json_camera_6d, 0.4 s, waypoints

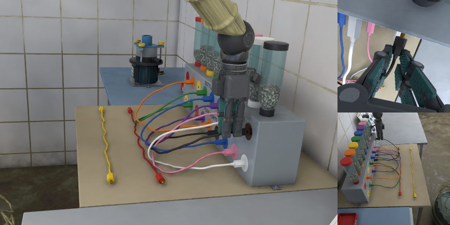R 156 40 1027, -1 94 33, 23 32 -92, 17. Base. Camera 503, 5 -95 -32
{"arm": {"position": [0.156, 0.040, 1.027], "rotation": [0.973, -0.068, 0.222, 0.232, 0.325, -0.917], "gripper": 0.017}, "base": [0.000, 0.000, 0.000]}

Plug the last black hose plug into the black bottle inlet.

{"arm": {"position": [0.172, 0.038, 1.032], "rotation": [0.972, -0.073, 0.222, 0.234, 0.325, -0.916], "gripper": 0.008}, "base": [0.000, 0.000, 0.000]}
